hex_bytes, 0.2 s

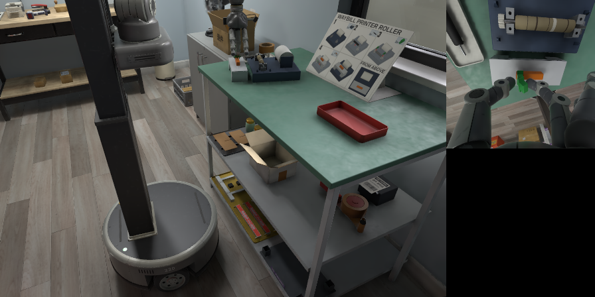R 56 477 1547, 1 100 -8, 6 -8 -99, 20, tips 0 -23 176, 30 125 156, 0 21 178, -30 124 157. Base. Camera 1478, -2 57 82, 100 3 0

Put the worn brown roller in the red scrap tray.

7FF815765800800800DDF800800800800800800800800800800800800800800800
